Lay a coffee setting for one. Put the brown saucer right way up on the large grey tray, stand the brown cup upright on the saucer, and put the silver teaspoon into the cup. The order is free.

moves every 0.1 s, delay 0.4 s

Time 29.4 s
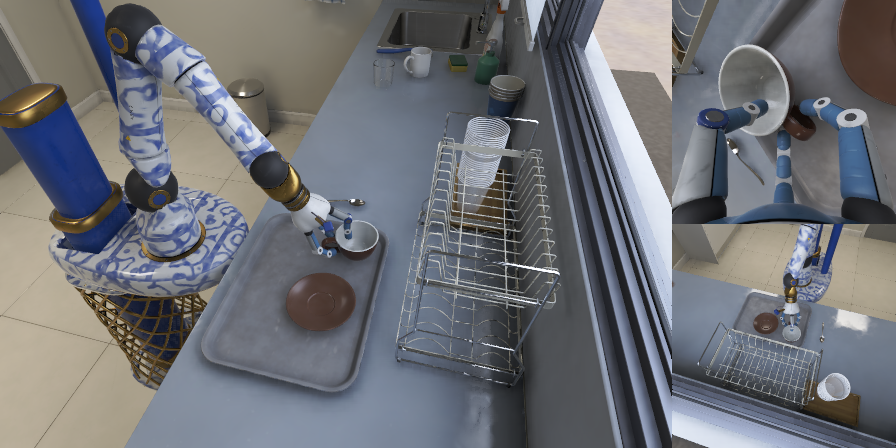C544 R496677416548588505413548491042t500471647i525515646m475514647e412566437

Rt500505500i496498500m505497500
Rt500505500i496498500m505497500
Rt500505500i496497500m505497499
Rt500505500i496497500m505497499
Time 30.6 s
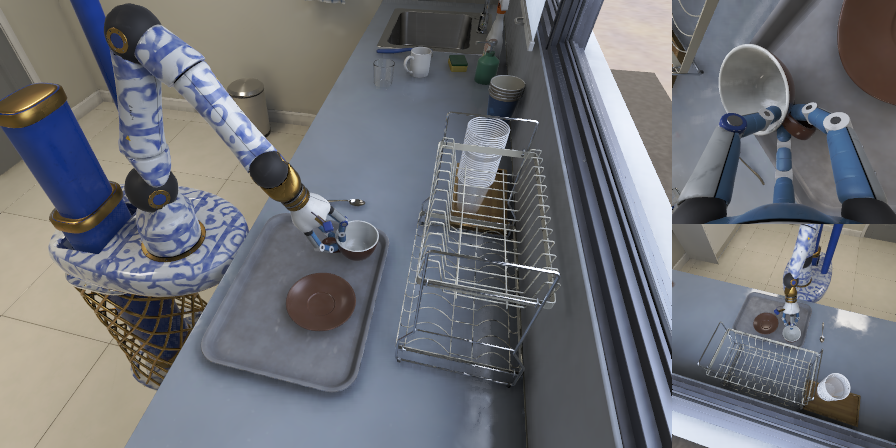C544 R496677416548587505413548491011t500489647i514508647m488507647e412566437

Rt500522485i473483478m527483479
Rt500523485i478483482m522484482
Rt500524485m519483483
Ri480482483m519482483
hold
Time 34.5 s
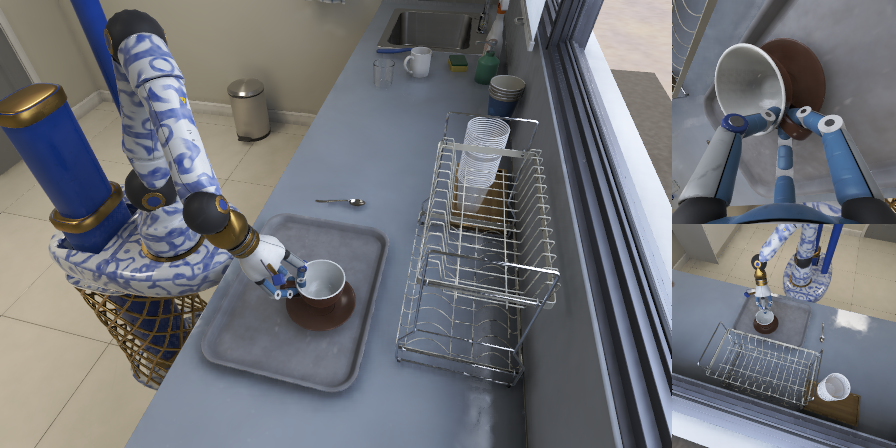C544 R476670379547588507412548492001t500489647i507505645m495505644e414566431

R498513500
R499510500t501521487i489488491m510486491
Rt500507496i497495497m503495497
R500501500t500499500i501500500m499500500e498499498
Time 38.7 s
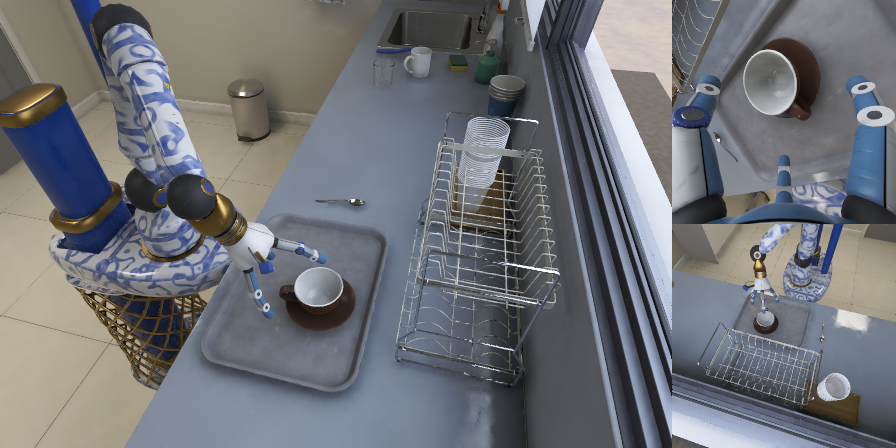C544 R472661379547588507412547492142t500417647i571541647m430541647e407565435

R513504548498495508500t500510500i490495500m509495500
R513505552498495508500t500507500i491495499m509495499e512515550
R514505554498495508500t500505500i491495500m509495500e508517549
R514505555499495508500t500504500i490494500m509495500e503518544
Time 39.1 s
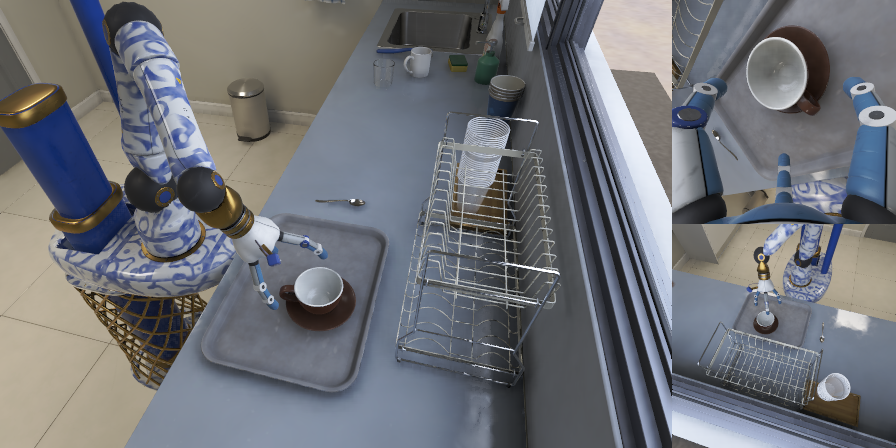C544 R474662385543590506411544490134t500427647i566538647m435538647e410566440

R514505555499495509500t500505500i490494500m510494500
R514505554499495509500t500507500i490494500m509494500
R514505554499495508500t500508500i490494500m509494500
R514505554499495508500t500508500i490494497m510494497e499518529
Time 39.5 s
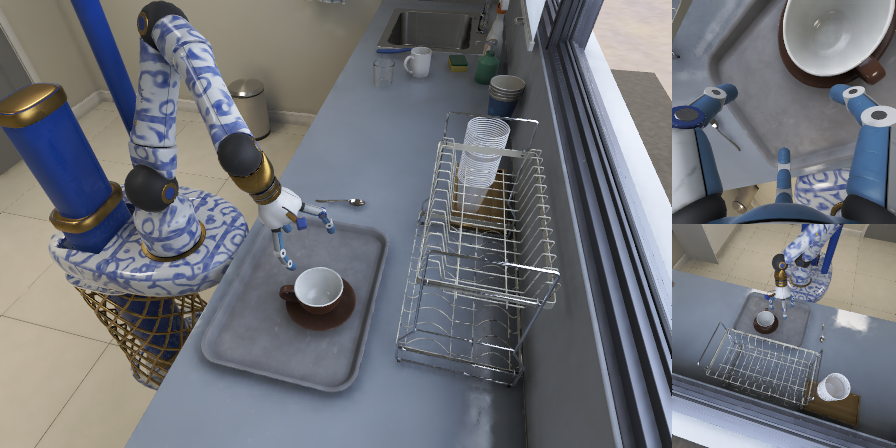C544 R479664407532595505407533482110t500436647i554531647m446531647e415572461

R514504555498494508500t500508500i490494493m510494494e501520527
R514505554498494508500t500508500i490494489m511494490e502518522
R514505553499495508500t500509499i489494489m511494489e504517518
R513504551499495508500t500511494i490494493m510495492
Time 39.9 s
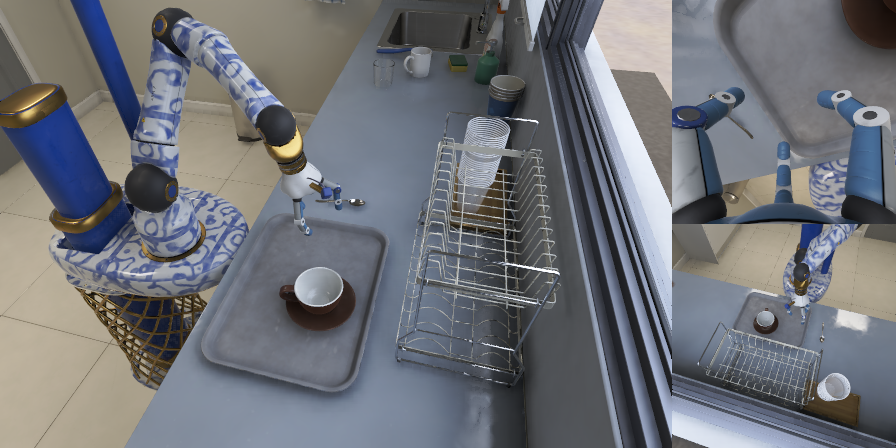C544 R485666430520598504405520475086t500444647i542524647m457524647e414579477

R512504548499495507500t500512490i491495497m509495496
R510503536500497505500t500512488i494497499m508495499
R507501524501498504500t500511491i495497499m505497499
R504500512501499502500t500508495i495497499m505497499
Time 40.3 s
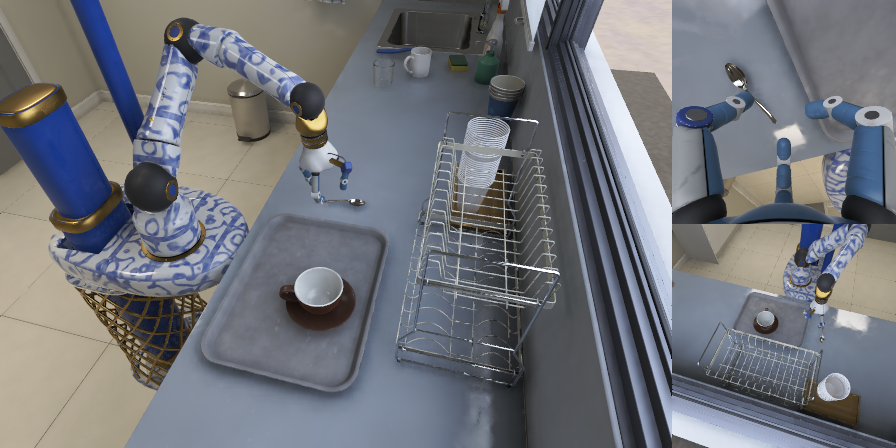C544 R490668452508600501406508468057t500455646i528516635m472516635e415588488

Rt500506499
Rt500505500
Rt500505500i499499500
Ri500500501
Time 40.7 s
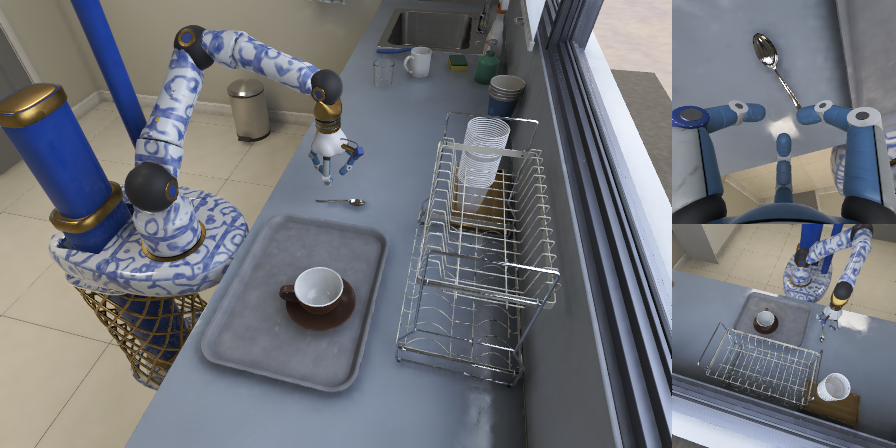C544 R493670466500600500407500463034t500471633i520512633m480511633e417593492

Rt500504498i496498497m505497497
R500501500t500502500i499500500m501500500
R500510498t500502499i496498498m503498498
R499520497t500506497i492495496m507496496
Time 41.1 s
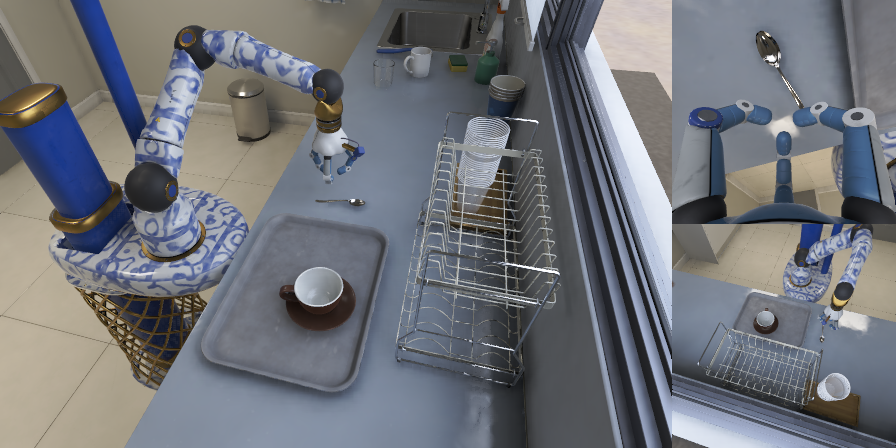C544 R493670467500600500407500463025t500477633i517510632m483510632e417594492

R498528496500501500500t500501501i502501502m498501502
R498532495i504502503m496502503
R499531496500501500500
R500526498
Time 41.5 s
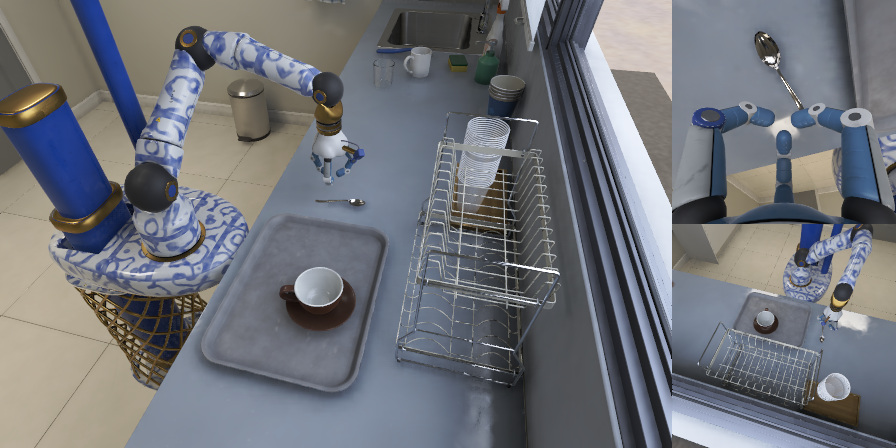C544 R493673466500600500407500463019t500480631i514508631m486508631e418594492

R500519500
R500513500
R499510500
R499508500
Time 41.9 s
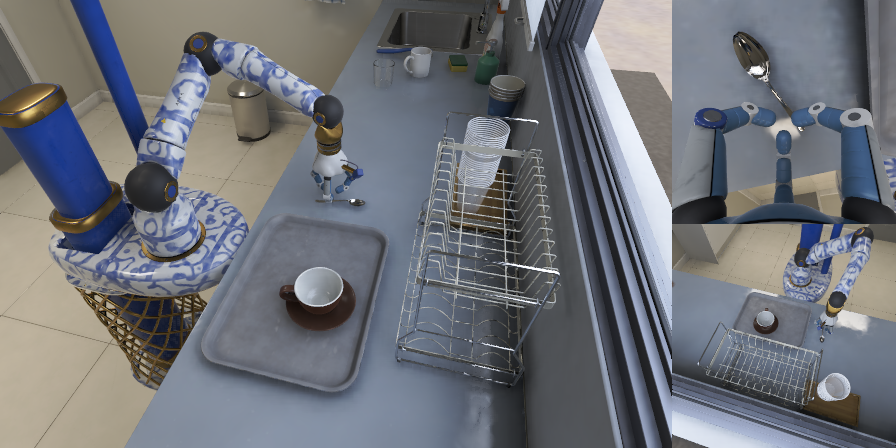C544 R493685464500600500406500465021t500481633i516509633m484509633e421598494

R500505500
hold
Ri501501501
Rm500501501
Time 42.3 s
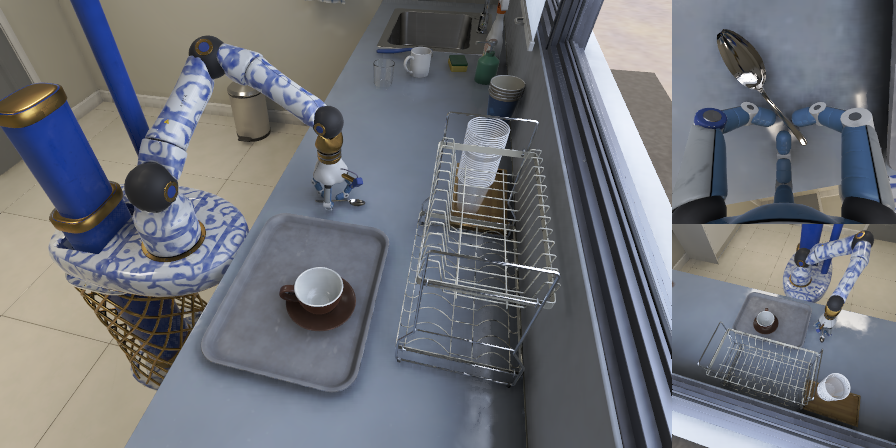C544 R492691464500600500406500465021t500481633i516509632m484509633e423601496

R500503500
R500502500i502501502
R500501500t500502501i499500502m502499501
R500500500t500504501i497498502m504498501
Rt500505500i497498501
Rt500505500i496498500m504498500
Rt500504500i496498500m505497500
Rt500504500i498499500
Rt500498500i501500500m504498500
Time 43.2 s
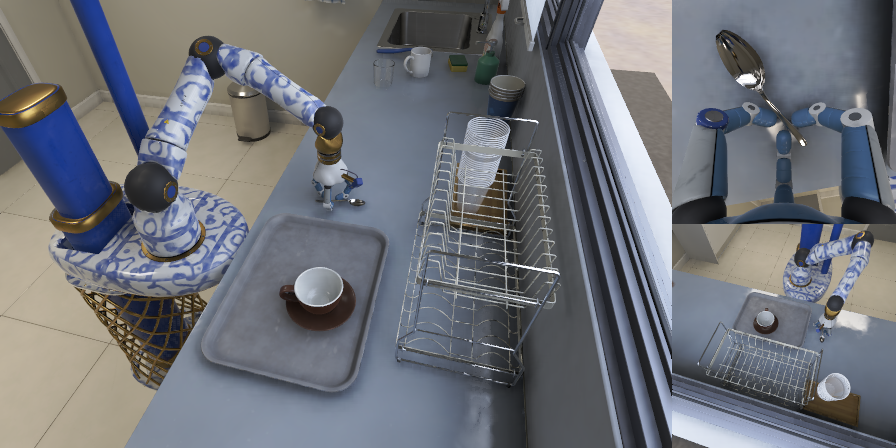C544 R492691464500600500406500465018t500483633i515509632m485508633e423601496

Rm505498500
Rm505498500
Rm502499500
Rt500503499i497499499m502499498
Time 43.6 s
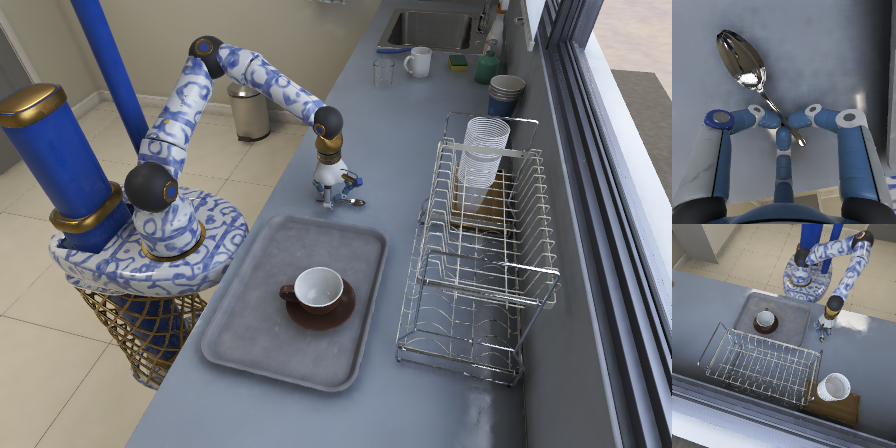C544 R492691464500600500406500465009t500488633i512507633m490505633e423601496

Rt500505497i495498497m504499496
Rt500504498m504499497
hold
hold
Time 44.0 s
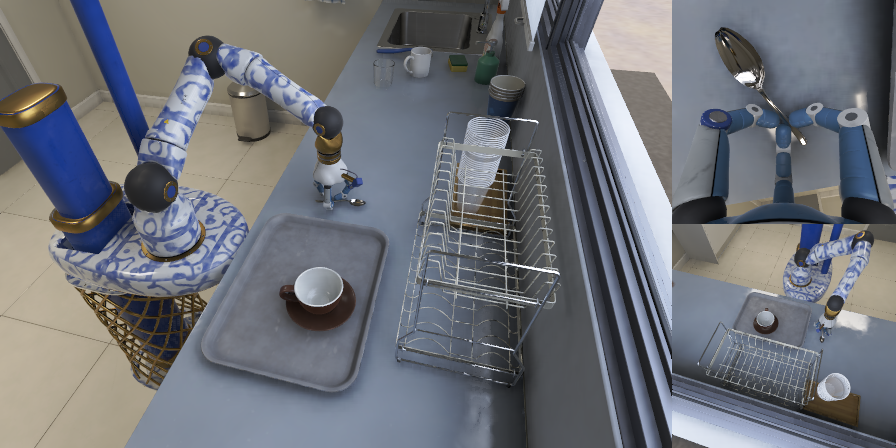C544 R492691464500600500406500465009t500486633i514507632m493503633e423601496

R500496500
R500492500
R500489500
R500486499i496498499
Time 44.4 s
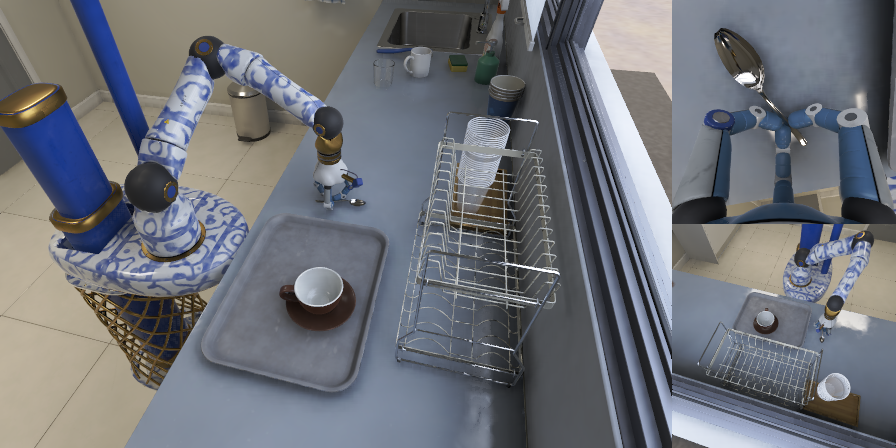C544 R492691464500600500406500465006t500489631i513507631m493502631e423601496

R500478498t500501500
R499471496499498501500
R499470488497493502500t500502499m504499498
R500474479495489504500i496498498
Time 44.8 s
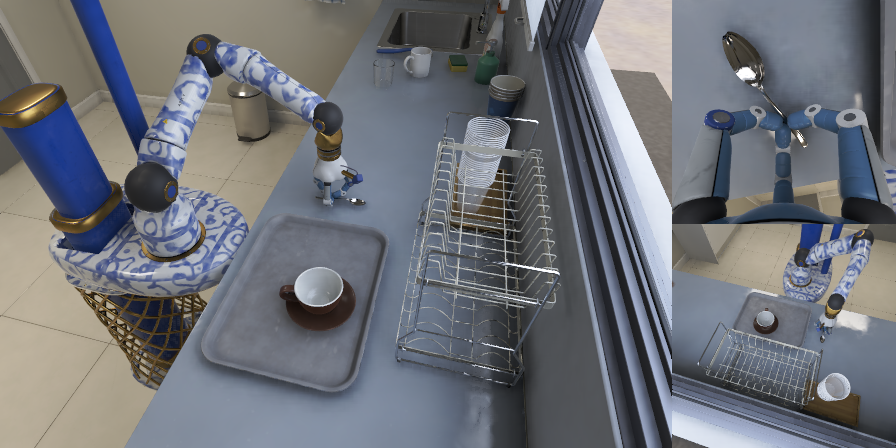C544 R492688464500600500406500465005t500489631i512506631m494502631e422600495

R500480472495486505500
R499484469494483506500
R499486467493482506500
R499487468493483506500
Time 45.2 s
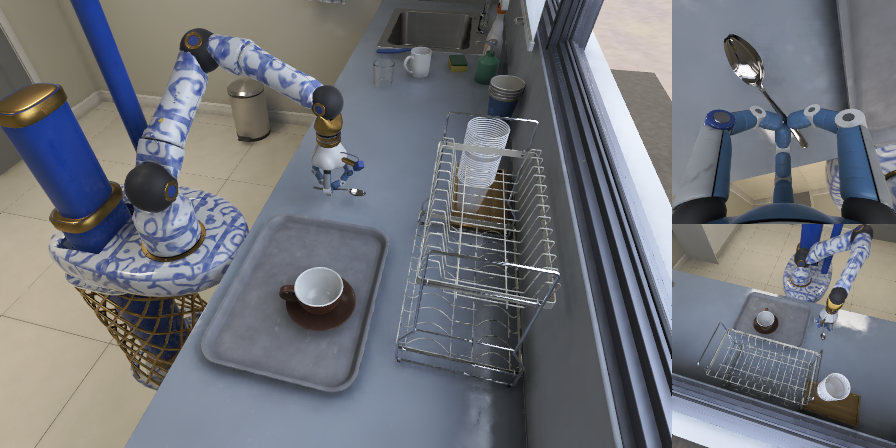C544 R492676461498600498409498459004t500489632i511506632m493502632e420595493

R500487468493483506500
R499487468493483506500
R499488468493482506500
R499489468493482506500e509507502
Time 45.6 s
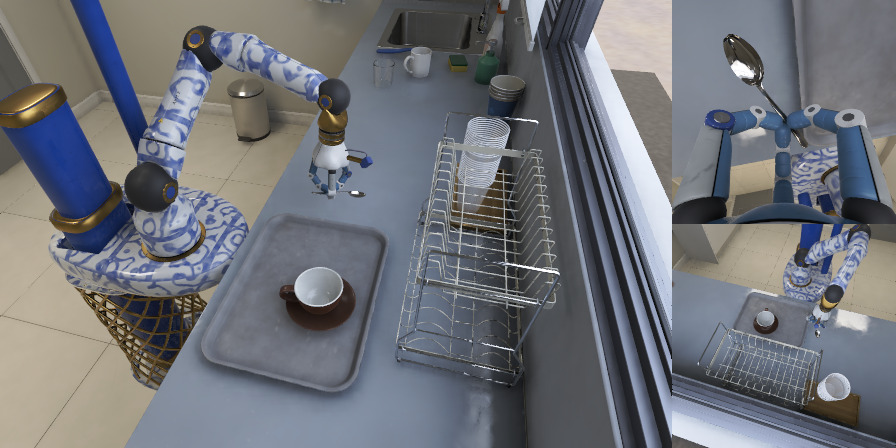C544 R492669448491599488422486439004t500489632i511506632m494502632e424592488

R499489468493483506500e511516509
R500489469492483506500e511518510
R499490469493483506500e511517509
R499491469493483506500e511518508
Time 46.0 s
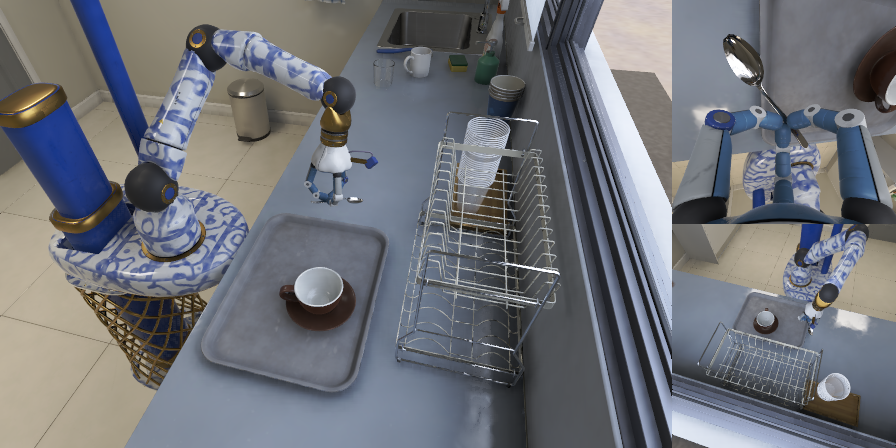C544 R492664434487596476442473423004t500489632i511506632m494502632e427590484

R499491468493482506500e511518508
R499492468493482506500e511518507
R498492468493482505500e509514505
R498493469493483505500e508512503
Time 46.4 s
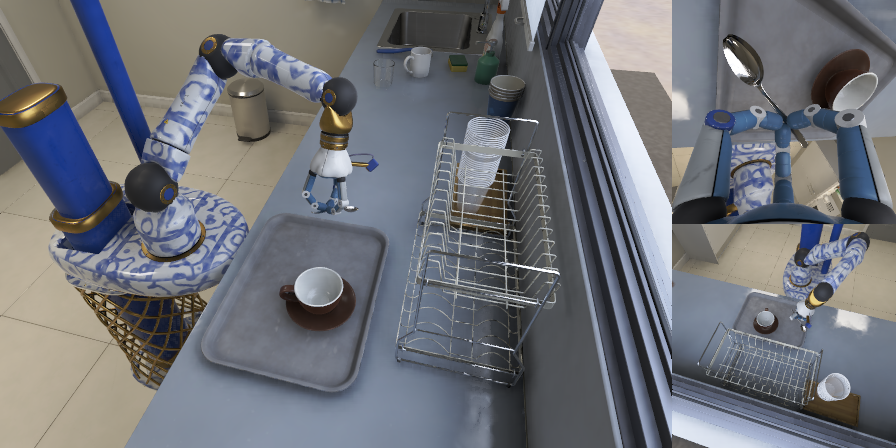C544 R491659420486592464466461415004t500489632i511506632m494502632e432597487

R498493468493483506500e507509501
R499494468493483506500e504502498
R499494468493482506500
R498495468493482506500
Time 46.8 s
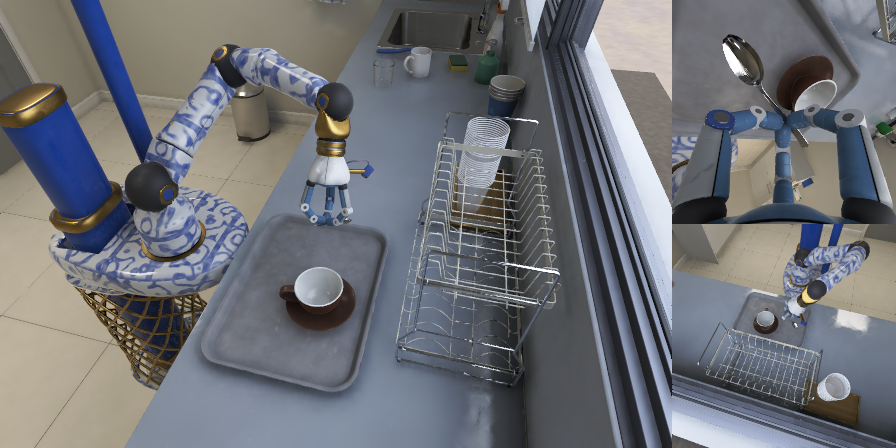C544 R491655406490587452492451413004t500489632i511506632m494502632e437603489

R498495468492483505500
R498495469492483505500
R498495469493482505500
R498495468493482506500
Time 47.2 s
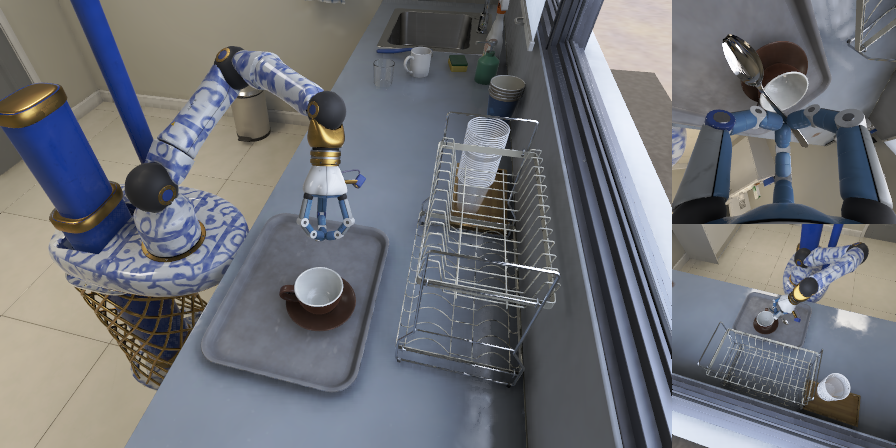C544 R491653392495582442519444419004t500489632i511506632m494502632e439604488

R498496469493484505500
R498496472494485505500e493479482
R498496478495488504500e491477481
R499498485497491502500e490480483
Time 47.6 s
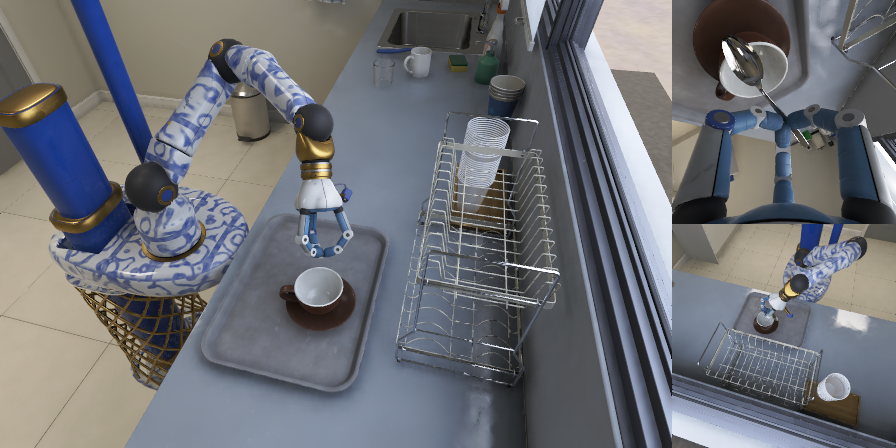C544 R490650379504575435543439433004t500489632i511506632m494502632e438598484

R500499493498495501500e494489490
hold
hold
R500500500
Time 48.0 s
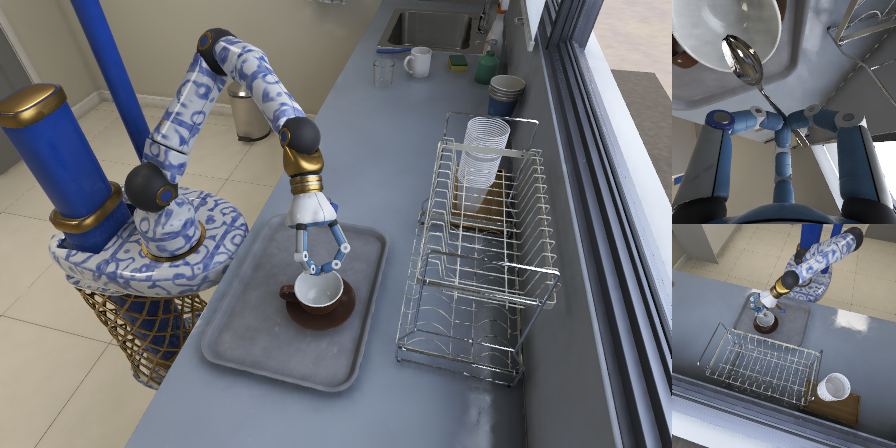C544 R490649368512571431559439448004t500489632i511506632m494502632e436590476

R500500500500501500500
R500504500500503501500
R500509501501506503500
R500514501501510506500
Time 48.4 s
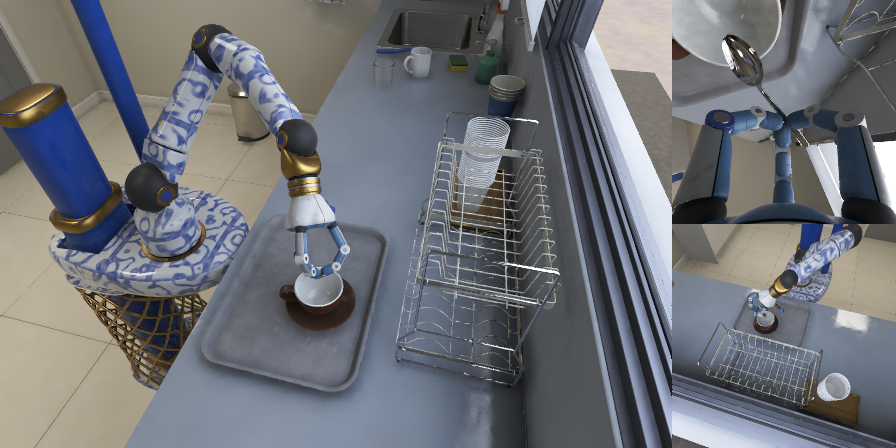C544 R490648367514570430561438450004t500489632i511506632m494502632e434587474

R500520502502512507500
R500527502502510506500
R500530501501506504500
R500527500500503502500
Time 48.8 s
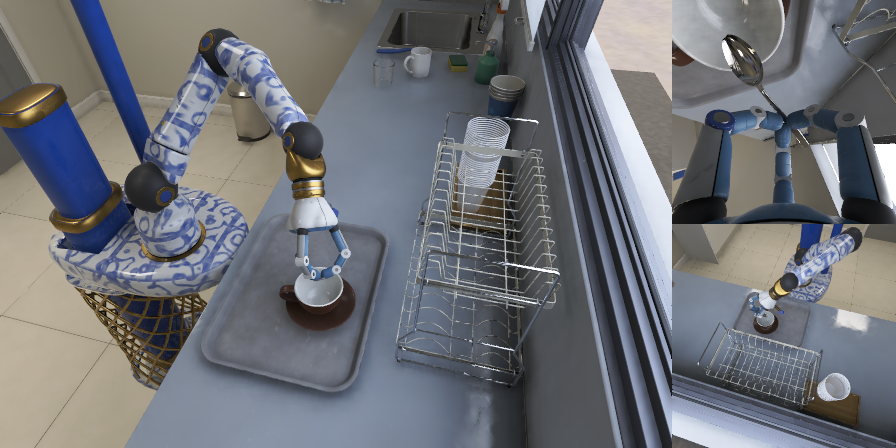C544 R490651367507571430560441446004t500490632i511506632m494502632e437590475

R500520501
R499514500
R499510500
R500506500
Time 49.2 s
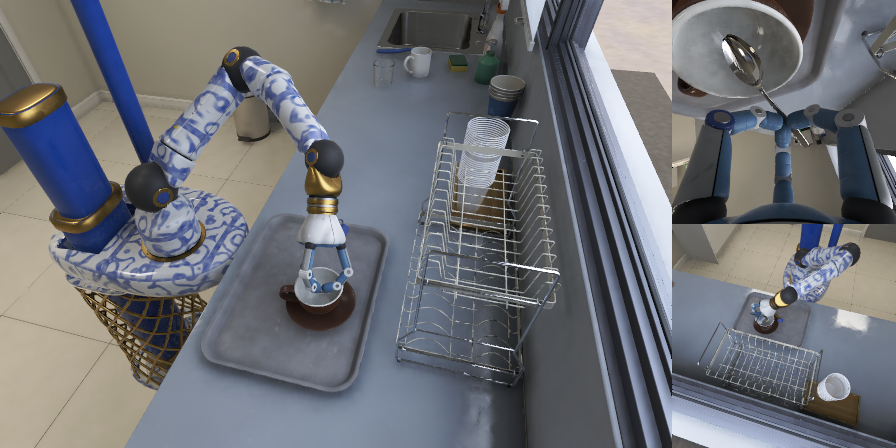C544 R489663368493572431557446438004t500490632i511506632m494502632e447599475

hold
hold
hold
Rt500501499i497499498m503500498
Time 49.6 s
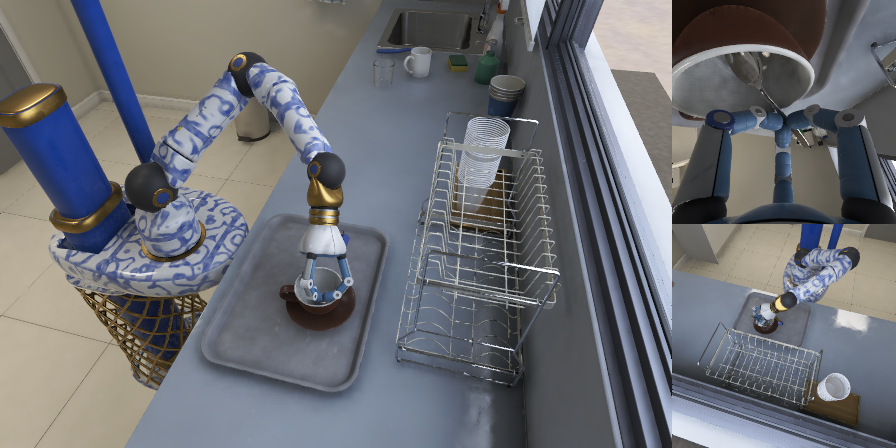C544 R489668368492572431557446438004t500490632i511506632m494502632e449603476

Rt500497500i501501499m497503499
Rt500492502i505503501m491507501
Rt500491501i506504501m489508501
Rt500493501
Rt500497500
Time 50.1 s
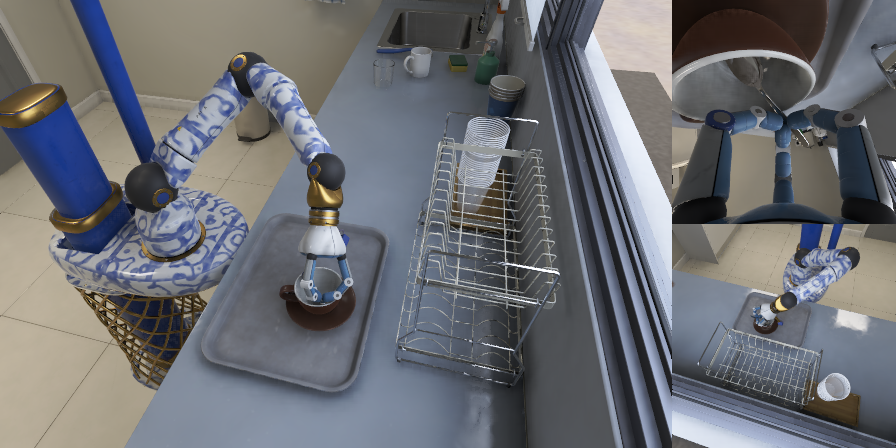C544 R489669368493572431557446438004t500490631i511506632m494502632e449603476

hold
hold
R500495501
R501486503
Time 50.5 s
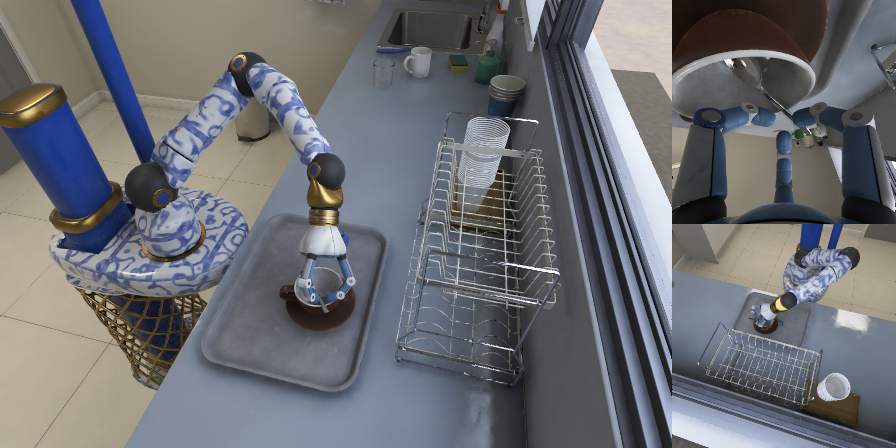C544 R489668368493572431557446438023t500480633i517510632m483510632e449603476

R501478505
R500473507
R500470511t500494500i505503500m495503500
R501466516t500488501i510506500m491505500
R502465519t500486504i514508506m487508506
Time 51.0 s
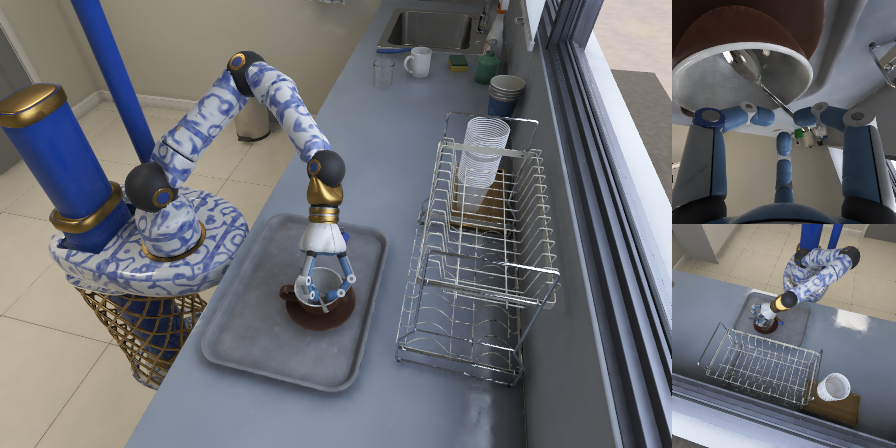C544 R489666368493572431557446438025t500480633i517510632m482510632e448602476

R502465519t500489506i511506507m489506507
R502471516i507504506
R501479511
R501487506
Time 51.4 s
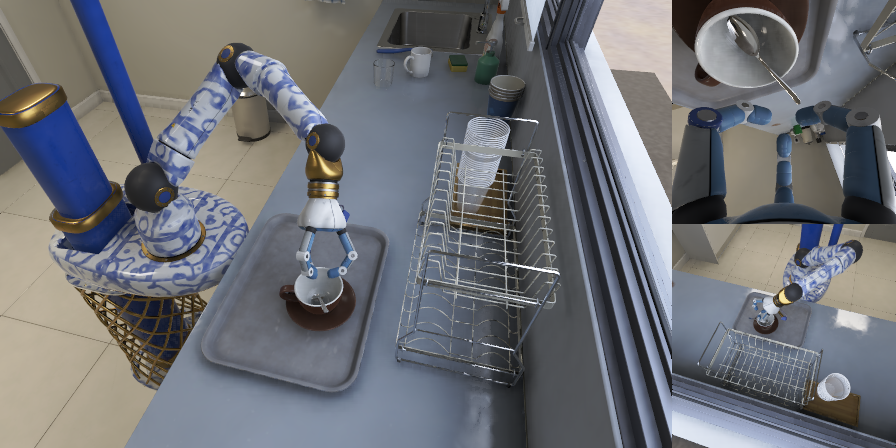C544 R490653373493572431557446438035t500474633i521513632m478513632e443598478

Rt500498501
R500499500t500500499
Rt500500499
Rt500499500
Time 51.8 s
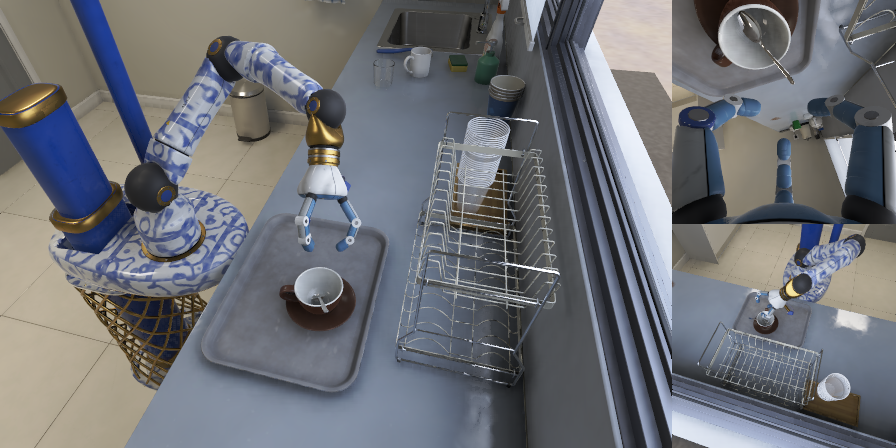C544 R490641380493572431556446438058t500463639i533519640m468518639e438595481

Rt500499501
hold
hold
hold
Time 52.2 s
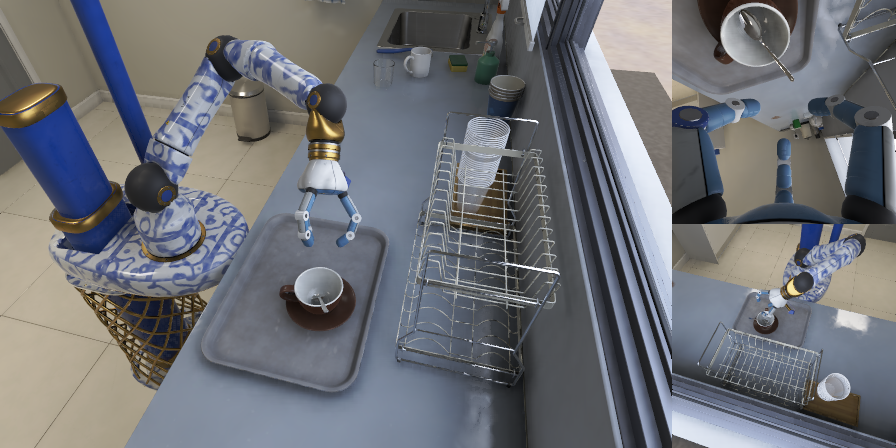C544 R491640381493572431556446438059t500463639i533519640m468518639e438595481

hold
hold
hold
hold
